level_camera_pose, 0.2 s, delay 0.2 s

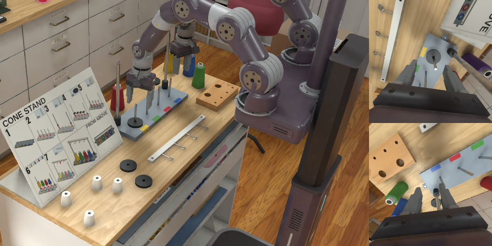R 84 1061 1835, -1 100 1, -76 0 -65, 44. L -67 1079 1604, -2 100 1, -95 -2 31, 67. Base. Camera 1188, 5 59 81, 100 -9 0
R521765709499600501424500435044 L483770651498600501405498531067 B500500500

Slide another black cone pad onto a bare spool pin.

L483770633499600500400499507080
